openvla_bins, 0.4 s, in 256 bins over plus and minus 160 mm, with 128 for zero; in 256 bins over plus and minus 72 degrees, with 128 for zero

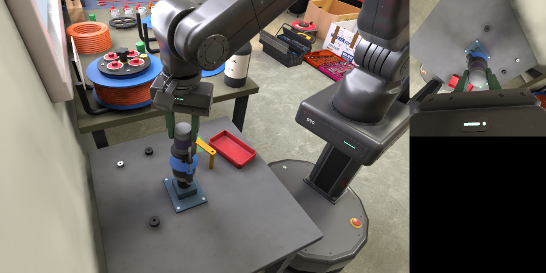R -46 -6 535, -5 73 69, -99 -15 9, 39. Base. Camera 1265, 4 -73 -69

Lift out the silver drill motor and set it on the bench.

134 88 90 128 128 128 66 128 128 128
